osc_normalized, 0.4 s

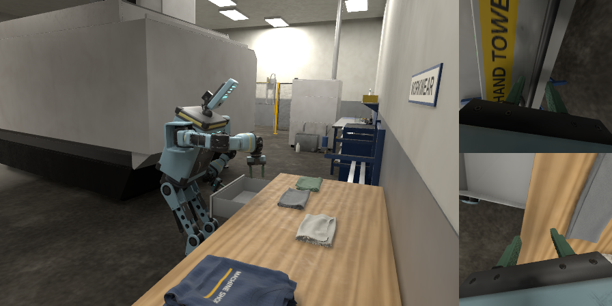R 484 -84 949, 10 0 -100, 90 42 9, 59. L 131 263 679, 88 1 -47, -47 3 -88, 42. Base. Camera 999 -1741 1449, -38 90 -20, 92 39 2

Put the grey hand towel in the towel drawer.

[0.000, 0.000, 0.000, 0.000, 0.000, 0.000, -0.08, -0.149, 0.016, 0.070, 0.000, 0.000, 0.000, 0.17, 0.000, 0.000, 0.000]
